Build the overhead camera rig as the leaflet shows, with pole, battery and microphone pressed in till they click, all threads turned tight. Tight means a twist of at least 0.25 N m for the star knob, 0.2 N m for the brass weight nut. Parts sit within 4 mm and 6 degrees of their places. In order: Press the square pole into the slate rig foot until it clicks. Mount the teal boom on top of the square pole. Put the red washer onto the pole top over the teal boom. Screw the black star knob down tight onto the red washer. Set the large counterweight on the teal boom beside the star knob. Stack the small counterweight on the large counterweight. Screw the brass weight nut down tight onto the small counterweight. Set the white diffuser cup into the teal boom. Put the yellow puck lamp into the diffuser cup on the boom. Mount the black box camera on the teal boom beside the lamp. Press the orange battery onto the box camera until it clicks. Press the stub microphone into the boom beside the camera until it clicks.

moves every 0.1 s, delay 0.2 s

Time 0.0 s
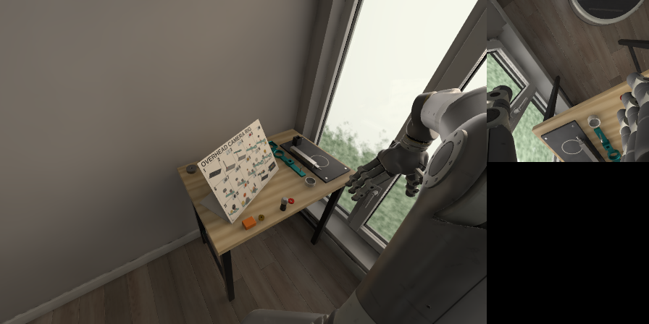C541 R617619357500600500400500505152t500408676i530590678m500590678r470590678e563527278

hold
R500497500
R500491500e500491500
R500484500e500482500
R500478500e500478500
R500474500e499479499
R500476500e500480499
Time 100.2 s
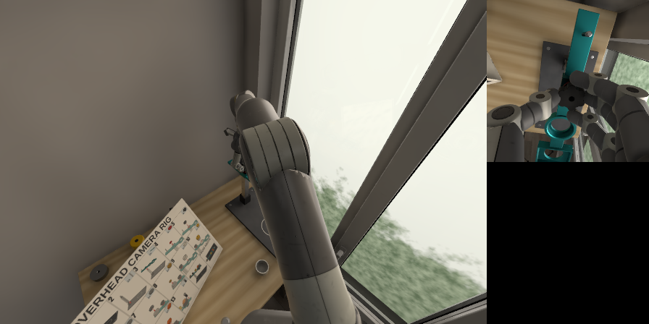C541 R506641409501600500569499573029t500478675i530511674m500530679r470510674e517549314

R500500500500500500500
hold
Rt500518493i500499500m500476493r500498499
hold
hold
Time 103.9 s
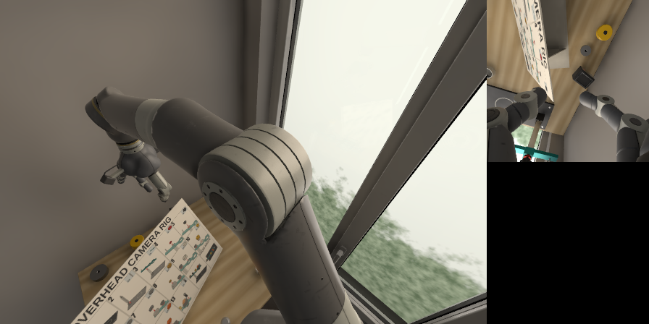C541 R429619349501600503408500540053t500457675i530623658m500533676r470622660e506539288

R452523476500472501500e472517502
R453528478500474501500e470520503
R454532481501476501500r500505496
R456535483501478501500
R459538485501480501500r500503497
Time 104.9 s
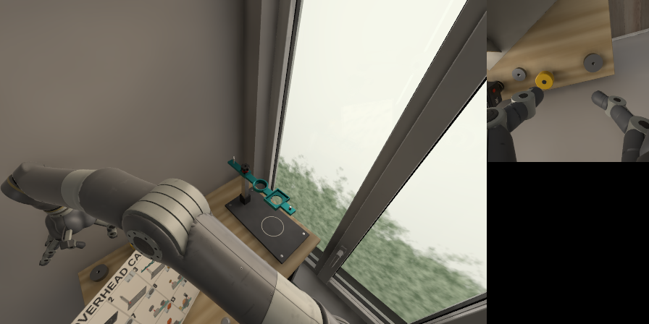C541 R381655328498600504411501454069t500453676i530625657m500545678r470625657e474569293

R473549492501488502500
R478548493501490501500
R484541496500493501500
R491531499500496501500
R497518501
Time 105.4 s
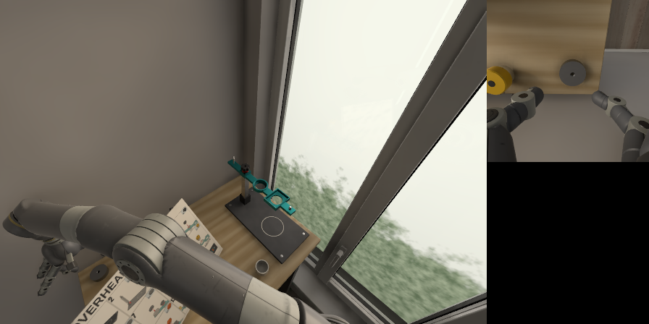C541 R367682323497600504424500435069t500453676i530625657m500545678r470625657e462593292

hold
R500501500
hold
hold
R501505499
R502513497500499500500
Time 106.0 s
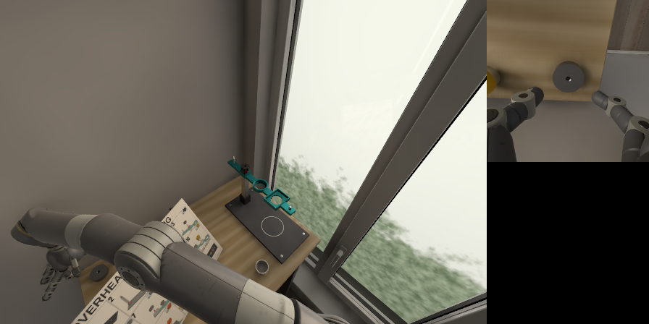C541 R366686323496600504425500434069t500453676i530625657m500545678r470625657e461596292

R502521497
R501524498
R501521499
R501515500
R501509500
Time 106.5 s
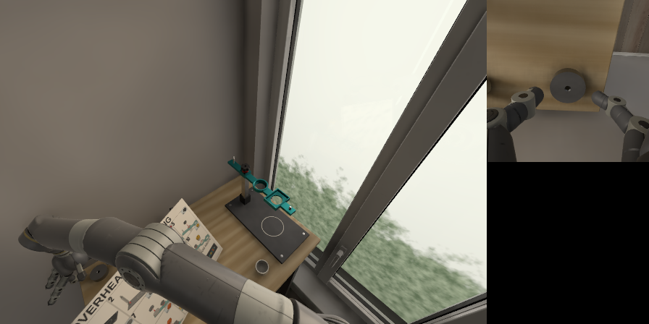C541 R366696322496600504426500433069t500453676i530625657m500545678r470625657e460599293

hold
R500500500
hold
Rt500501500m500499501
Rt500505500m500495501
Rm500495500
Rt500505500m500495500
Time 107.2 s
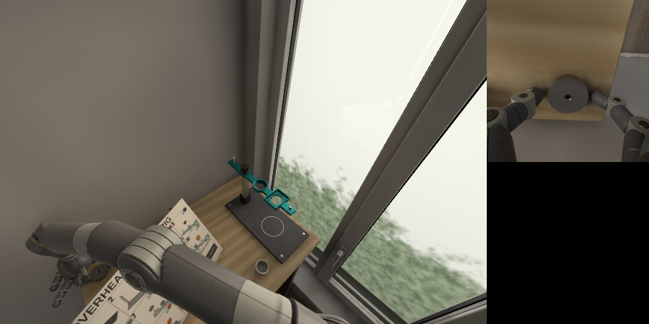C541 R367699322496600504426500433068t500453676i530625657m500545678r470625657e460600293

Rt500505500m500494500
Rt500506500m500495500
Rt500506500m500495500
Rt500506500m500499500
Rt500506499i500499501m500491498r500498501
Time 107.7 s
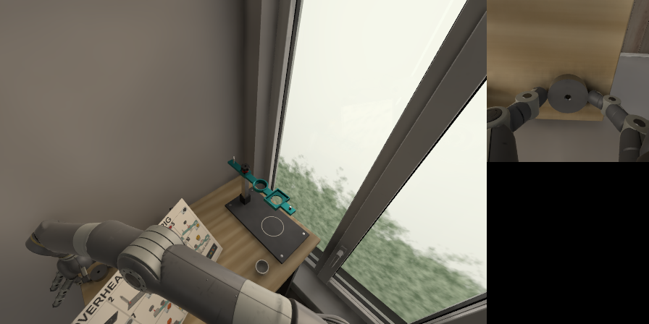C541 R367699322496600504426500433054t500460676i530625657m500537678r470625657e460600293

Rt500514496i500494505m500476493r500493506
Rt500523493i500493506m500463487r500493506
Rt500524492i500493506m500462486r500492506
Rt500525492i500492506m500462486r500492506
Ri500492506r500492506
Ri500492506r500492505
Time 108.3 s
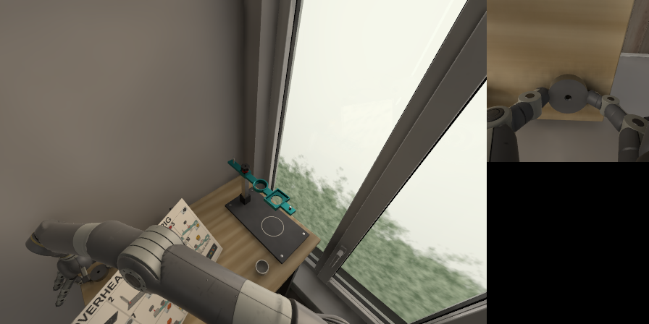C541 R367699322496600504426500433049t500463676i530618663m500536678r470616663e460600293

Ri500492505r500492505
R500498500i500492505r500492505
Rr500492505
Ri500494503r500492504
Ri500495503r500492504
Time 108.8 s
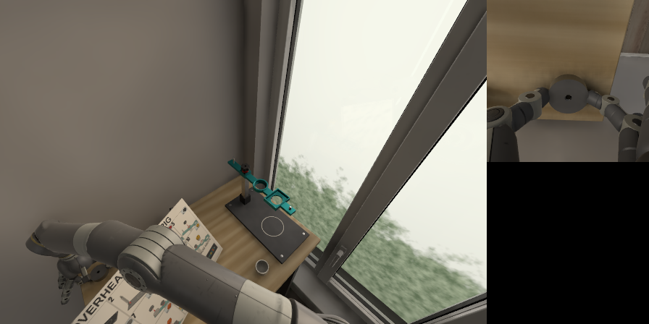C541 R367699322496600504426500433049t500463676i530606671m500536678r470605671e460601293

hold
R501496500i500496502r500496502
R501487500
R504475503
R510463508
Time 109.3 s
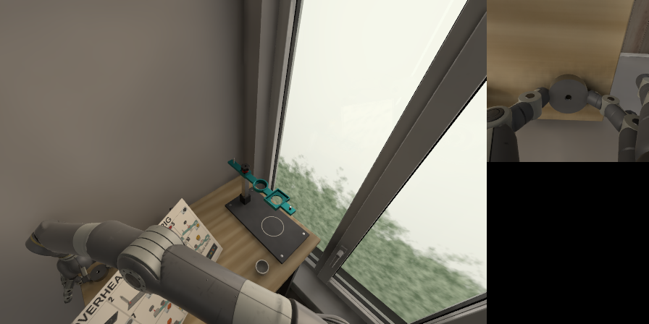C541 R367698322496600504426500433049t500463676i530599675m500536678r470596676e460599293

R518455514i500498500
R527453521
R534457526500500500500i500497501
R538462530
R539465531
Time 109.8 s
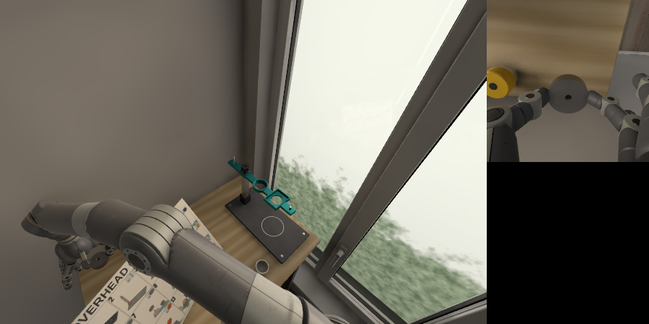C541 R376678330495600505426500433049t500463676i530596676m500536678r470595676e471578298

R540468532
R541470532
R542471533
R543473534500501499500
R543474534
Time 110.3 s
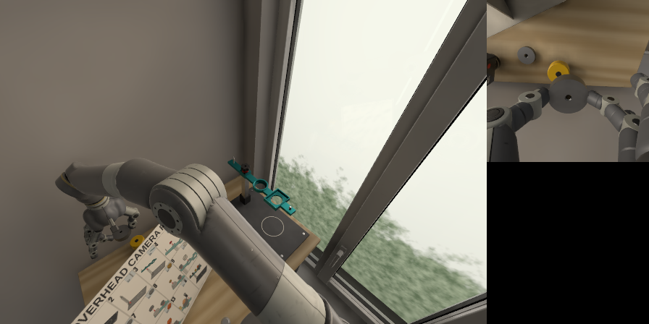C541 R397660347495600505426499433049t500463676i530594676m500536678r470595676e488561304

R543475534
R543476534
R544477534
R544477535
R544478535
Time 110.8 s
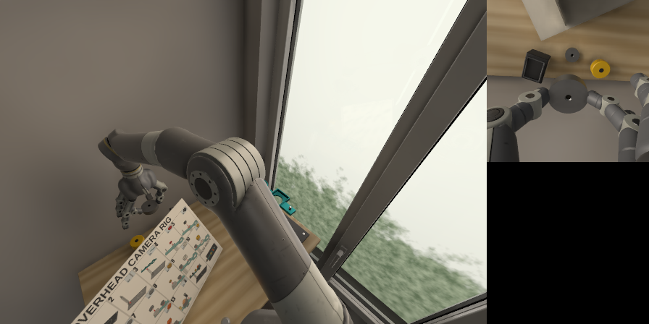C541 R421647366495600505425500433049t500463676i530594676m500536678r470595676e503552308

R544480535
R544480535500501500500
R544481535
R545481536
R545483536
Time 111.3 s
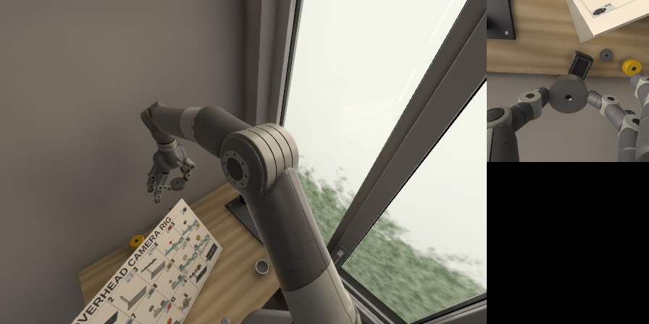C541 R445636386495600504425499434049t500463676i530594676m500536678r470595676e515549312

R545484536
R545485536
R545486536
R546489536
R546494536
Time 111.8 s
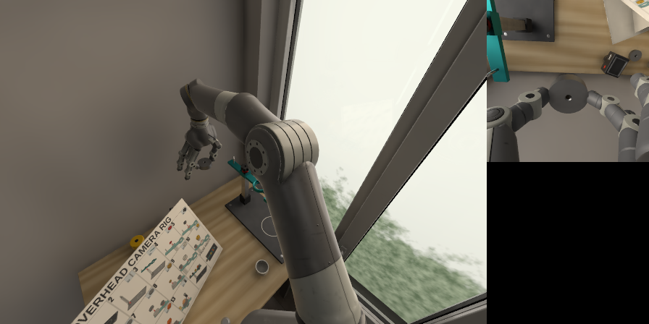C541 R469627407495600504425499434049t500463676i530594676m500536678r470595676e524552320

R543502534
R536510529
R523517518
R510518508
R502510502
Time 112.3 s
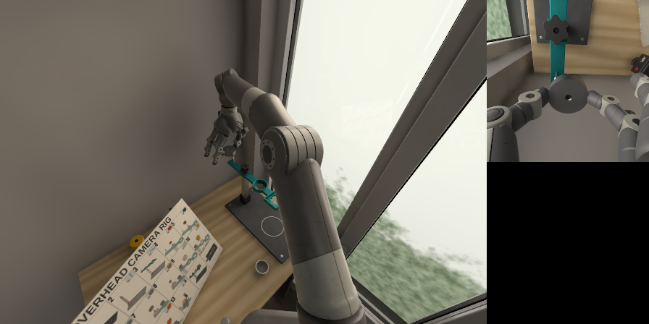C541 R490627424495600504425499434049t500463676i530594676m500536678r470595676e529559328

hold
R500498499
hold
hold
R499500500
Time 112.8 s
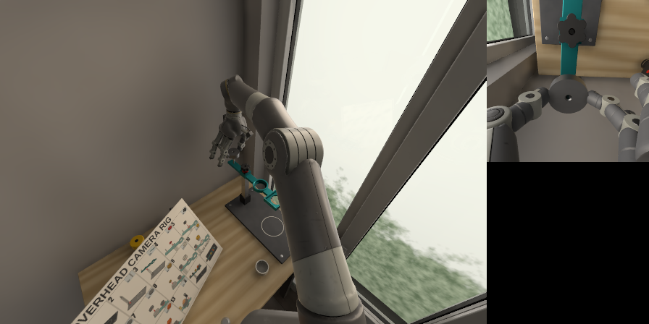C541 R493633426496600504425500434049t500463676i530594676m500536678r470595676e530561330

R499502500499501500500
R500504500
R501504500
R501503499
R500503499
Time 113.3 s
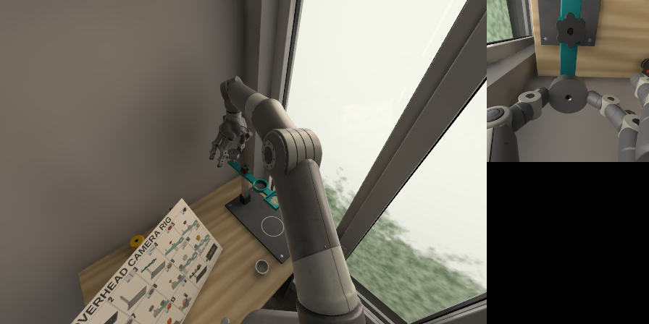C541 R493634426496600504424499435049t500463676i530594676m500536678r470595676e530562331

R500504500
R500504500
R500504500
R500503499
R500503499
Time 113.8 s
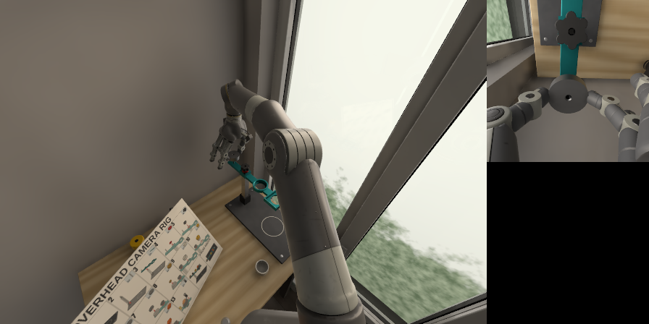C541 R493637426496600504424499435049t500463676i530594676m500536678r470595676e530562331

R501503500
R501504500
R500504499
R500504499
R500503499
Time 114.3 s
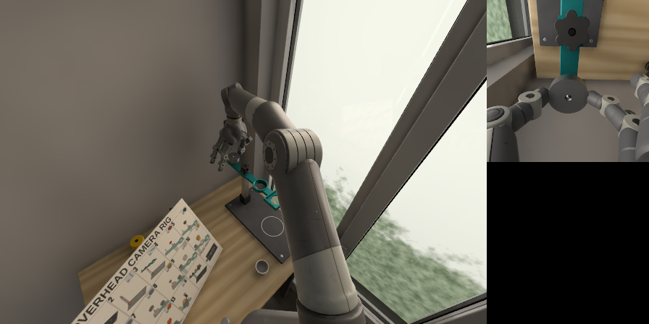C541 R493640426496600504424499435049t500463676i530594676m500536678r470595676e530562331

R500504500
R500504500
R500503499
R501503499
R501503500
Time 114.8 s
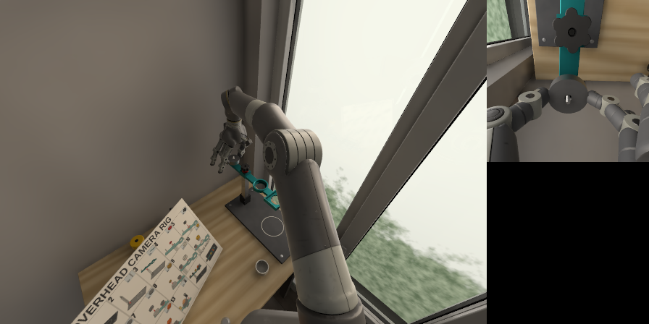C541 R493643426496600504424499435049t500463676i530594676m500536678r470595676e530563331

R500504500
R500504499
R500503499
hold
hold
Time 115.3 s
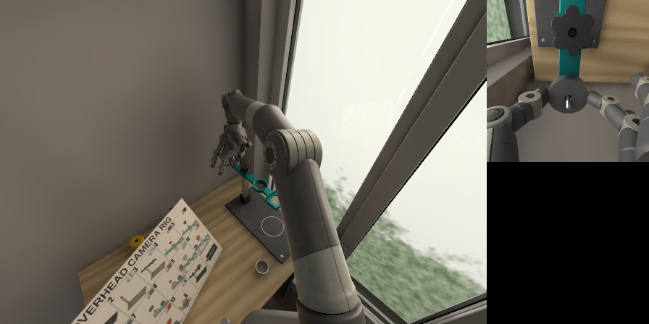C541 R493645426496600504424499435049t500463676i530594676m500536678r470595676e531563332

R500499500t500523493m500463487
R500500500t500511498m500482496
R500500500500499500500t500499500m500500501
Rt500498500m500501500
R501500499t500497500m500502500
R501495499t500497500m500503500
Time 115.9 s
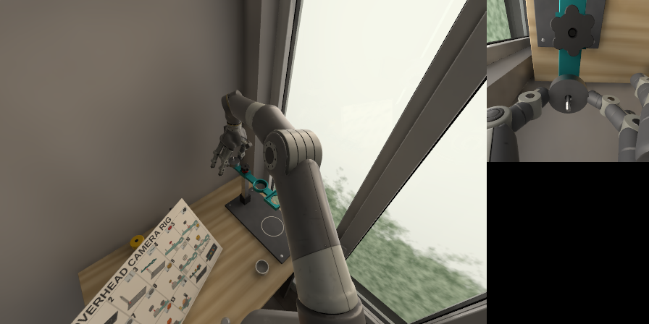C541 R493646426496600504425499434052t500462676i530594676m500537679r470595676e531563332

R500489500t500491500i500510495m500508500r500510495
R500486500i500519489r500517491
R500488500t500494500i500523486r500517490
R500493500i500519487r500516489
Ri500513490r500514489
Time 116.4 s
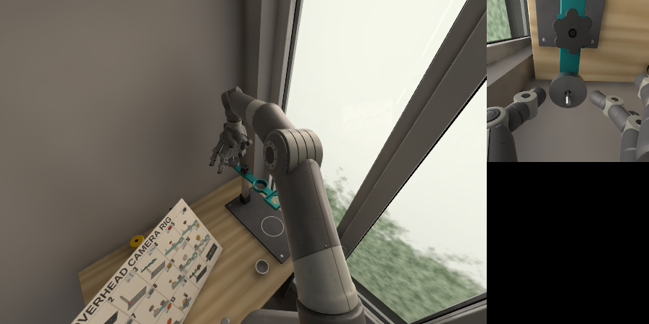C541 R493641426496600504425499434067t500454676i530606670m500544678r470606671e531562331

Ri500508494r500511491
Rr500507494
Ri500502498r500504497
hold
hold
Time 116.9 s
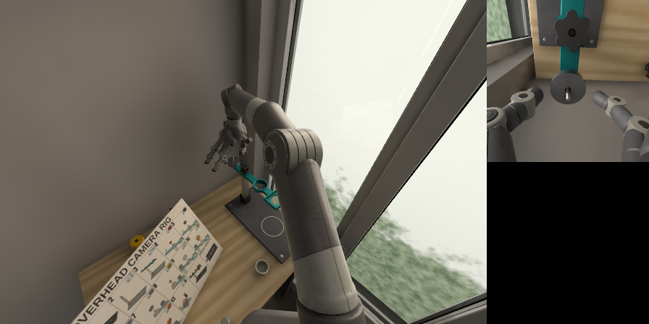C541 R493640426496600504425499434070t500453676i530625657m500546678r470623658e530562331

Ri500505496
Ri500505496
hold
hold
R496492498t500505500m500495500
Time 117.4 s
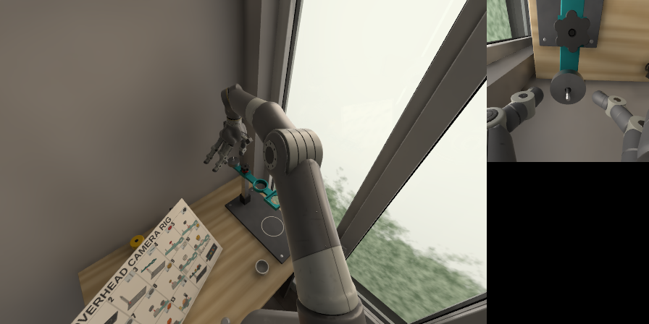C541 R493640426496600504425499434070t500453676i530622659m500546678r470625657e530562331

R490484495500499500500
R479478489500496500500t500505500m500495500
R468478483500494500500t500504499m500494499
R460484476499493499500t500517497i500497502m500475494r500495504
R455491470499492499500t500507499i500499500m500490498r500499501
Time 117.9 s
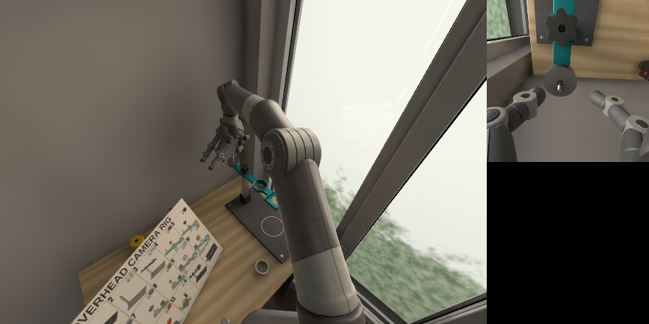C541 R486633422495600504427499431061t500457676i530625657m500541678r470625657e527560328

R454498468499491500500t500499501i500501499m500504501r500501499
R455504466499492500500
R456510466499492500500t500494501
R456512465499491500500
R458514465499490500500
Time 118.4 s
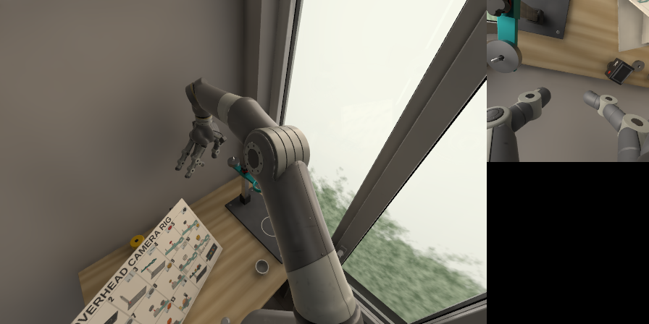C541 R462631405496600501439499421052t500461676i530625656m500537678r470625657e518555321

R459516465499490500500
R460518464499489500500
R461519464499488500500
R462521464499487500500
R463523464499486500500
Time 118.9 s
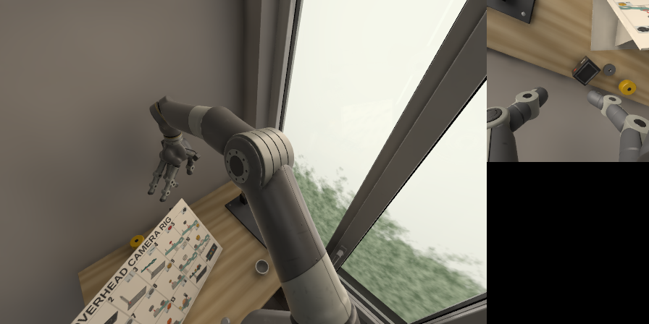C541 R439640385497600499456498410056t500459676i530625657m500538678r470625657e510555317

R464525465500485500500
R465527465500485500500
R467530465499484500500e478512495
R470534469499482500500
R479541475499480500500
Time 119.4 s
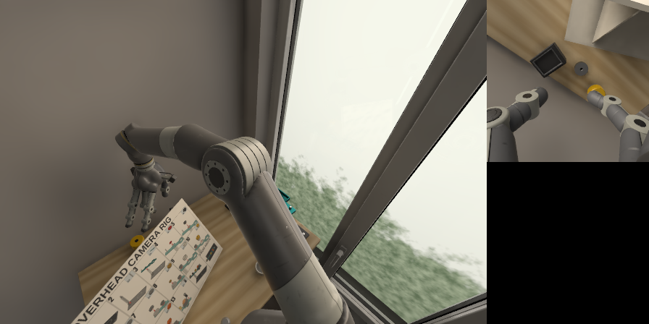C541 R419654365498600497482497402056t500459676i530625657m500538678r470625657e499560314

R490547484500480500500
R503548497500484500500
R511544506500489500500
R512534508500494500500
R507524504500497501500
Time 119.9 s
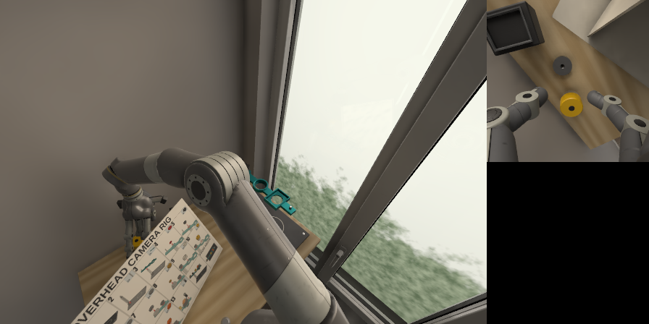C541 R412676356501600496514496401056t500459676i530625657m500538678r470625657e493569317

R502512501500499501500
hold
hold
hold
R500508500
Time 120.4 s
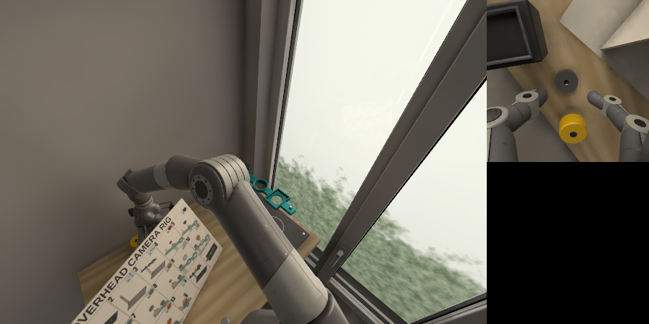C541 R415687358501600496520496402056t500459676i530625657m500538678r470625657e493573321

R501518500
R501523499
R501521499
R501517499
R500512500
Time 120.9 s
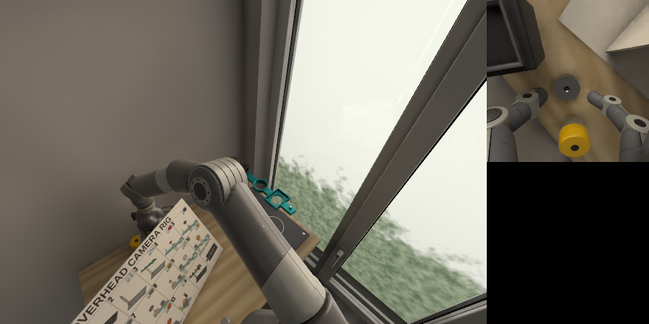C541 R416695358501600496520496402056t500459676i530625657m500538678r470625657e492576322

R500507500
hold
hold
Rt500505500m500495500
R500500500500499499500
Rm500495500
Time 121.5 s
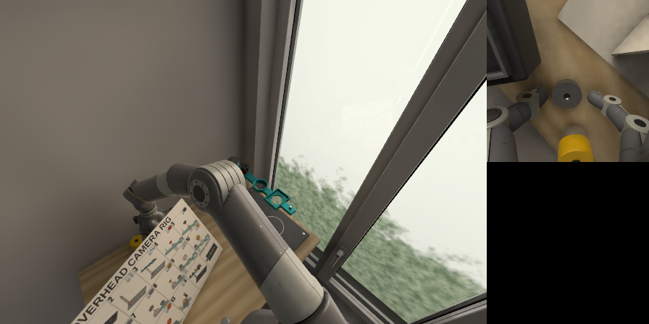C541 R416699358500600497520496402055t500460676i530625657m500538678r470625657e491579323

R500500499499500500500t500505500m500495500
Rt500505500m500495500
Rt500505500m500495500
Rt500501500m500495500
Rt500503499i500499501m500496499r500499501
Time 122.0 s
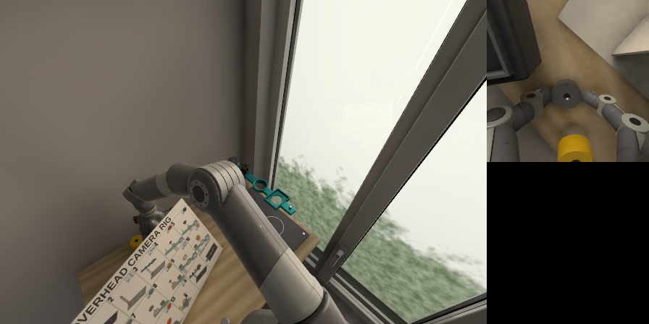C541 R416699358501600496521496402042t500466676i530625657m500530678r470625657e491579323

R500501500t500509498i500494505m500487496r500494505
Rt500515496i500493506m500479493r500493506
Rt500516495i500493506m500477492r500493506
Rt500517495i500492506m500477492r500492506
R500499499i500492506r500492506
R500490499i500492506r500492506
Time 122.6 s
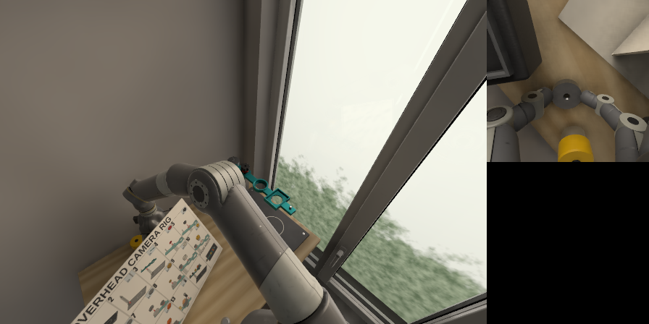C541 R415699358501600496521496402038t500467675i530617663m500528678r470617663e491579323

R499479499500501500500i500492505r500492505
R496464498500503500500i500492505r500492505
R492454495500505500500i500492505r500492505
R490447494500508500500i500492504r500492505
R491444495500511500500
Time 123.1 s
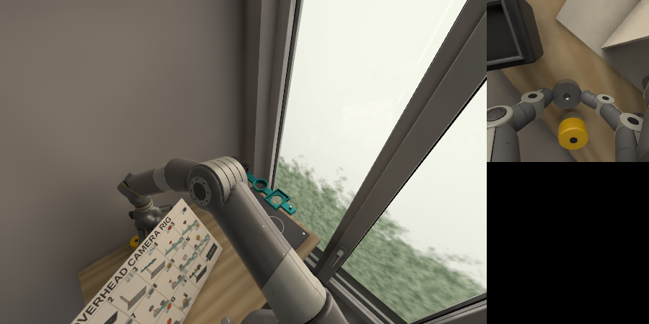C541 R414685357501600496516496401038t500467675i530605672m500528678r470605671e492572319

R499444504500515500500
R509446513500517500500i500496502r500499500
R519451522500518500500
R526457527499517499500
R531462530499517499500i500498501r500498501
